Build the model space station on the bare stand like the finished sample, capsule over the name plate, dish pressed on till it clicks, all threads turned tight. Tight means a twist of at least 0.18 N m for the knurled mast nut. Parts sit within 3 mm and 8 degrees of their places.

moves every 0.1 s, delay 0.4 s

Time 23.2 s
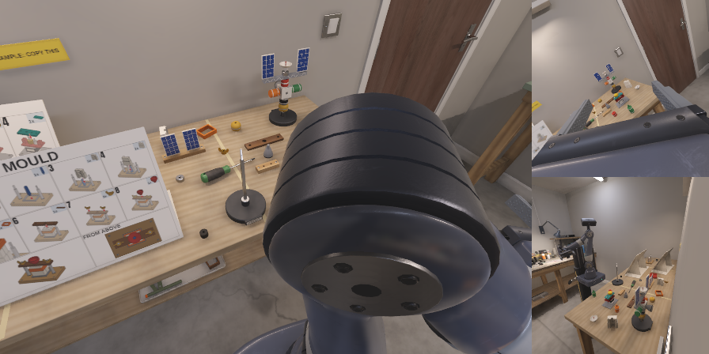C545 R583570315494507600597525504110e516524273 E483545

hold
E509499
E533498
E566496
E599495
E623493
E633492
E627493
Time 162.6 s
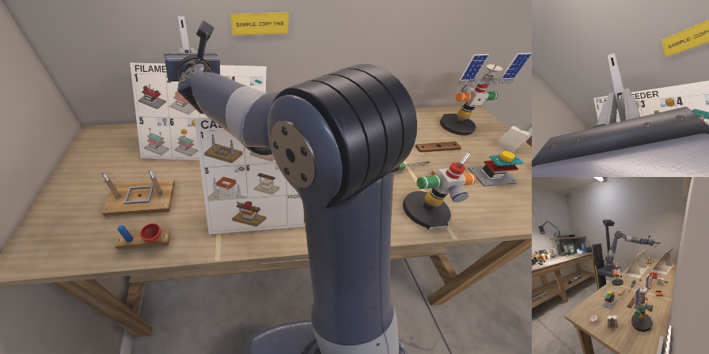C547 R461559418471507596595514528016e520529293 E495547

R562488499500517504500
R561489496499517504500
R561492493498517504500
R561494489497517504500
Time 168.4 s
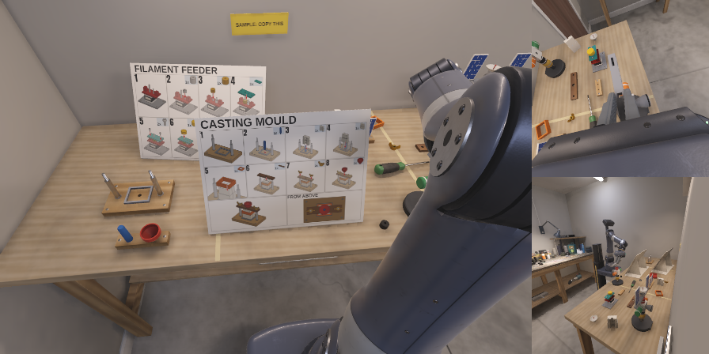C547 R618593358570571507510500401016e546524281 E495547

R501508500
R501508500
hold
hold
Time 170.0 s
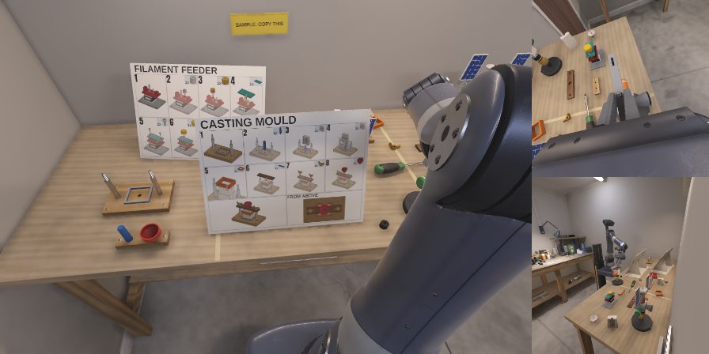C547 R618599358571570508510500401016e546524283 E495547

R499495500
hold
R500501500
R501504499
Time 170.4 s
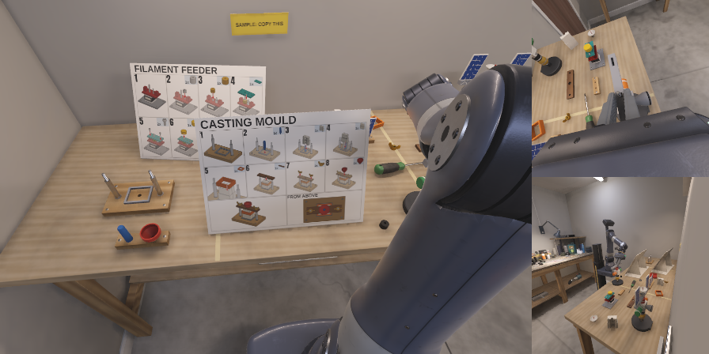C547 R618598358570571507510500401016e546524283 E495547

R500505499
R500504500
R500502500
R500501500500500500500
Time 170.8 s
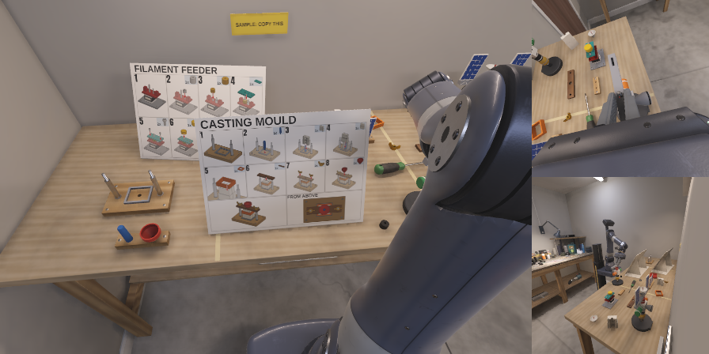C547 R618599358570571507510500401016e546524283 E495547

hold
hold
R500504500
R500508500
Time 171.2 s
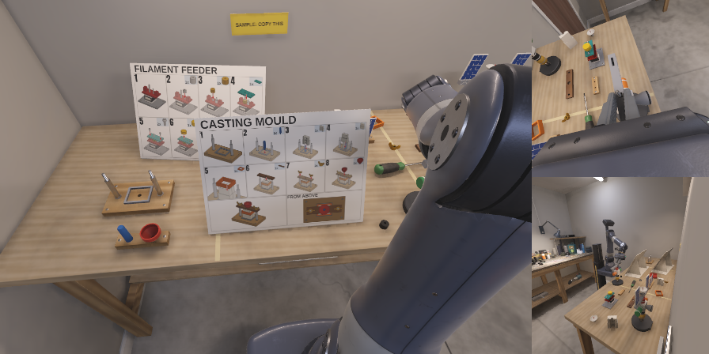C547 R617600358570571507510500401016e546524283 E495547

R500506500
hold
hold
R500501500500500500517
hold
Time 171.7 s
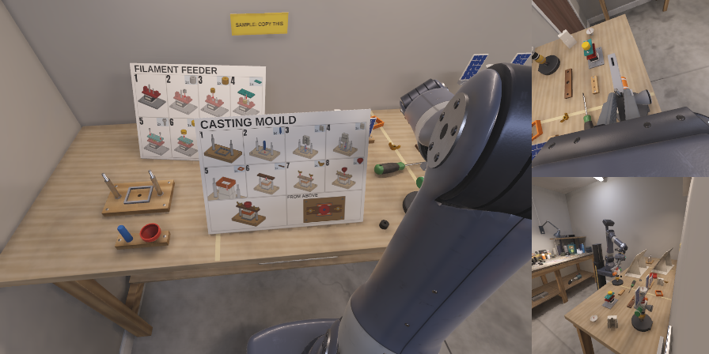C547 R617602358570571507510500401016e547525284 E495547

hold
hold
hold
hold
R496495499
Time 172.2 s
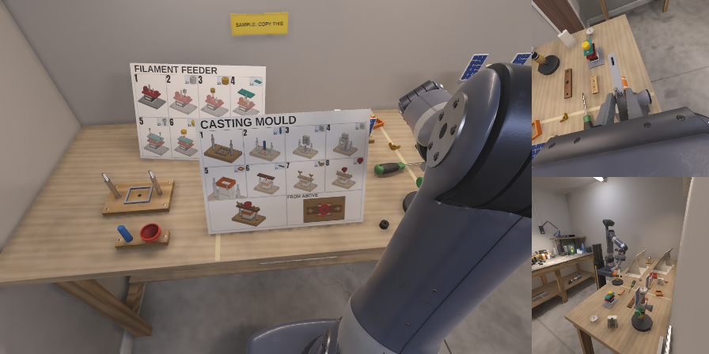C547 R617602358571571507510500401031e547525284 E495547

R489488499
R481480498
R476474497
R477475497
R483482498
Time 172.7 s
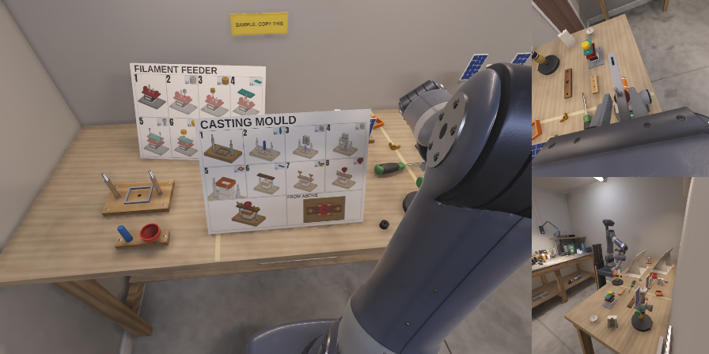C547 R616601358570571507510500401033e546524283 E495547

R490489499
hold
R500499499
hold
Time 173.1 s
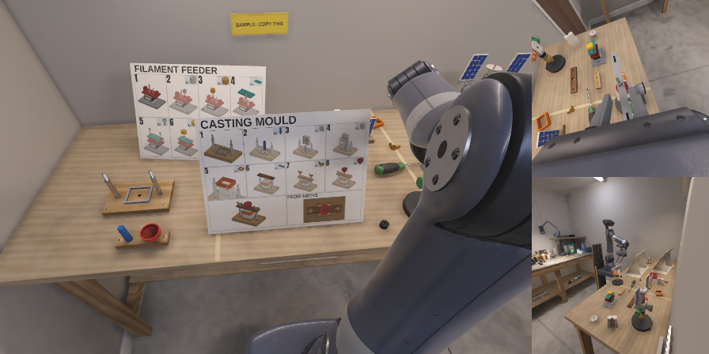C547 R606590357571570507510500401033e542523277 E495547

hold
hold
R506497507502498498500
R513492517504495494500
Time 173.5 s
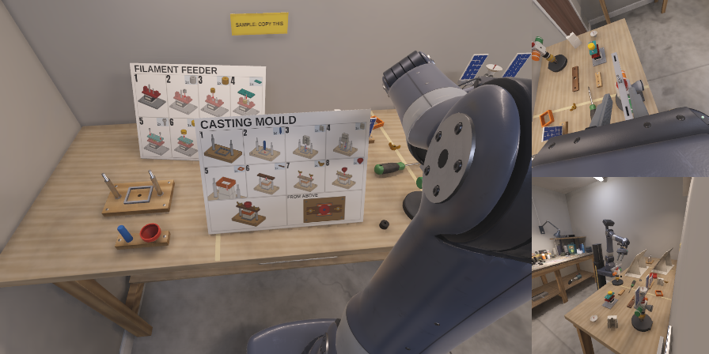C547 R605589357571571507510500401033e542523276 E495547

R520487529506491489500
R524481540508487484500
R523478549509483482500
R519477555508479482503
R511479558507476482500
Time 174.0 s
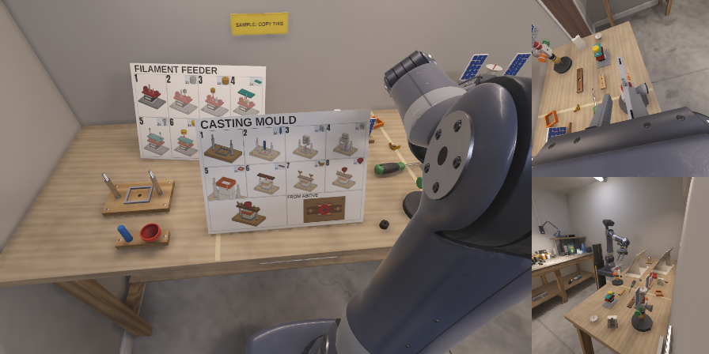C547 R610586364575564516518503402033e543523278 E495547

R504482561505473483500
R494491559502470485500
R485500558499467486500
R477514551494467489500
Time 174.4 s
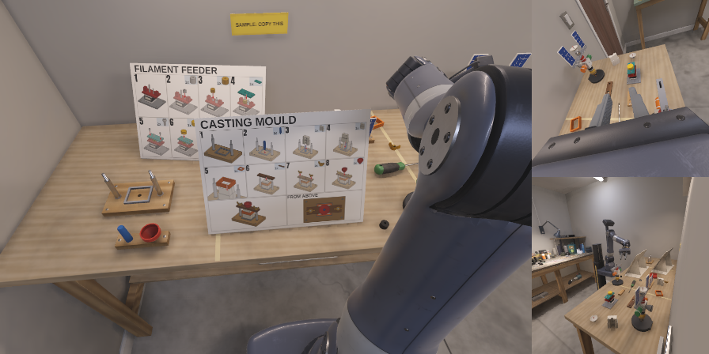C547 R618578384581543541542506410036e546525286 E495547

R473523543491468492504
R477521528492475495500
R484515515494483497500
R488509509496488497500
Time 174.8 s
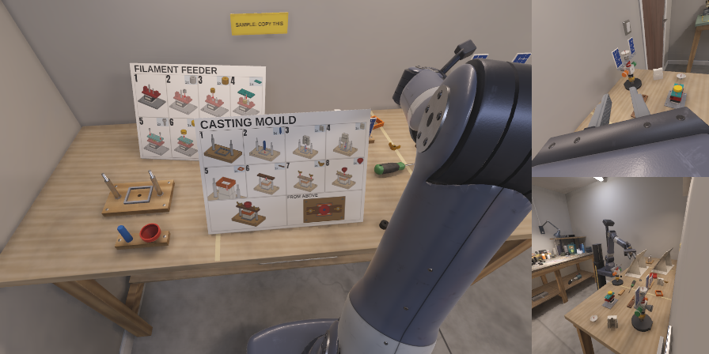C547 R614576409562528573577494437036e550528295 E495547

R489508508497489497500
R489509508498489498500
R489509508498489498500
R486513508496487497500
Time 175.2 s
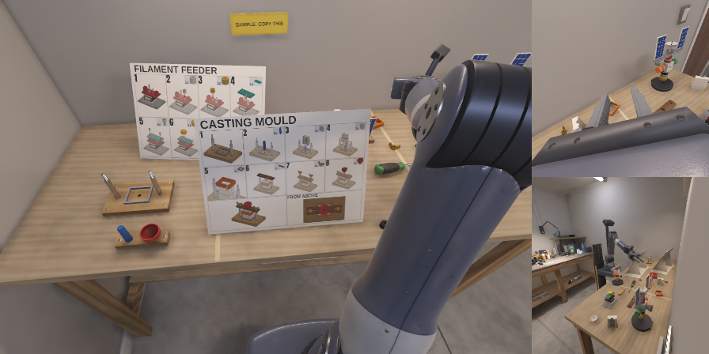C547 R605585420537533587593482468040e553531299 E495547

R476525509493478496500
R468537506490471495503
R467546497486469496500
R470551486482471498500
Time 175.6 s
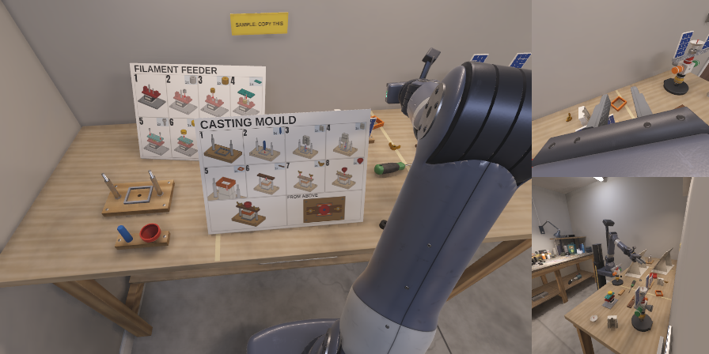C547 R601589424525535590596478482040e555532302 E495547

R476553476480475500500
R481552469478477500500
R487548463477480500500
R493542462479483500500
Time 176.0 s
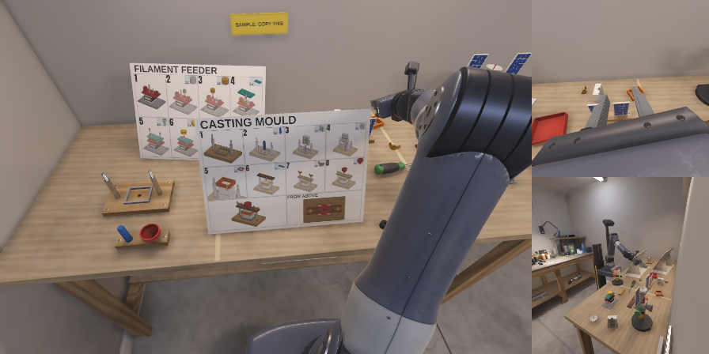C547 R588605424491551586593473526043e560537308 E495547

R496531468483488500500
R499520476488492500500
R500512483491495500500
R500507489494497500500
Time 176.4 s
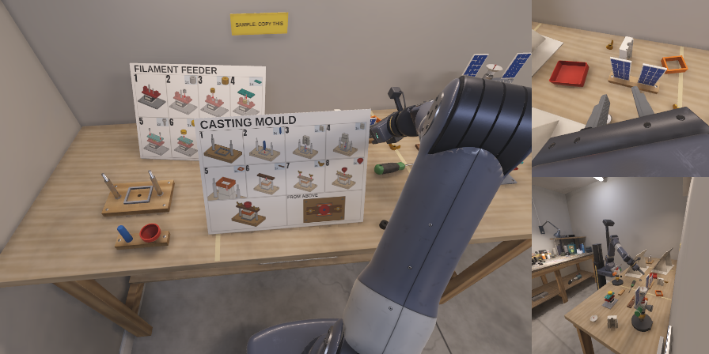C547 R580627411467574558579488560043e565542313 E495547

R500503495
hold
hold
R499499499
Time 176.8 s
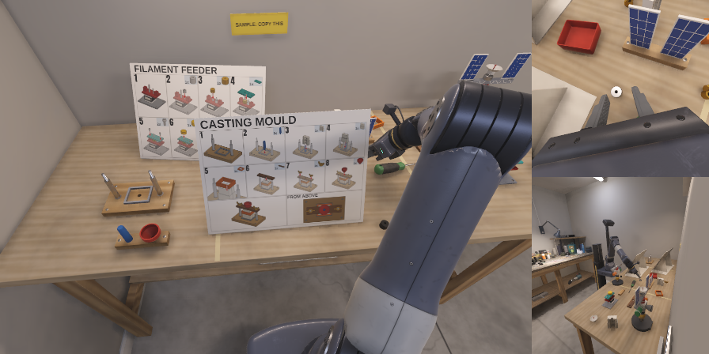C547 R580635401461583541571499570043e567544315 E495547

hold
hold
hold
hold
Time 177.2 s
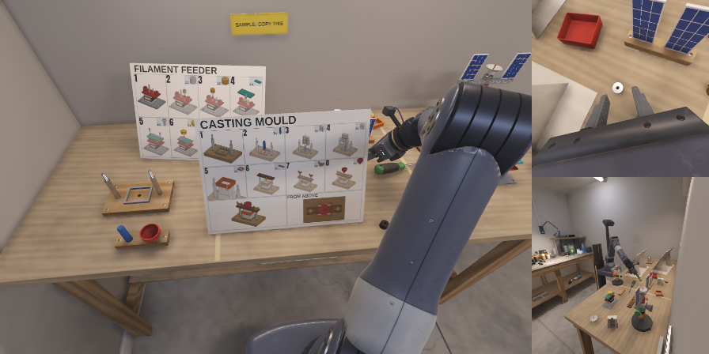C547 R580636401461583540571500571043e567544315 E495547

hold
hold
R499499498
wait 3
R496508501500499500497
R492516502
R490519504
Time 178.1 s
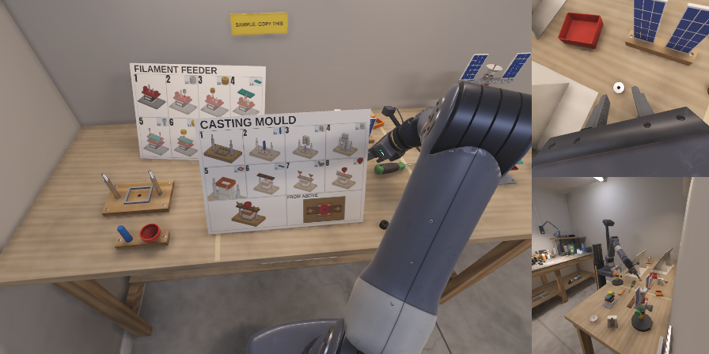C547 R580636400461583540571500570043e567544315 E495547

R491517505
R492515505
R494511504
R497505502500500500497
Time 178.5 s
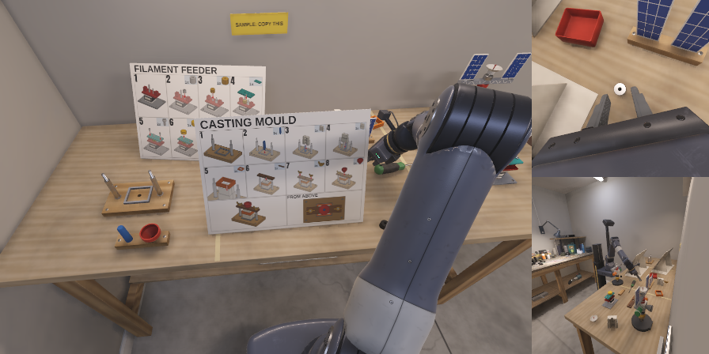C547 R577641401460583539570500571040e567546317 E495547

hold
hold
R500500499500501500464
hold
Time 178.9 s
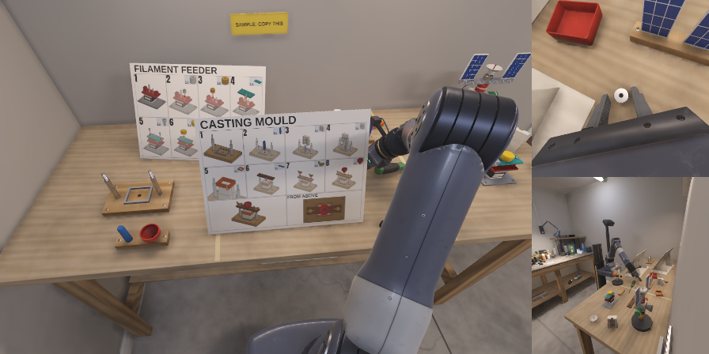C547 R574646403460583539570500571040e566548320 E495547

hold
hold
hold
hold
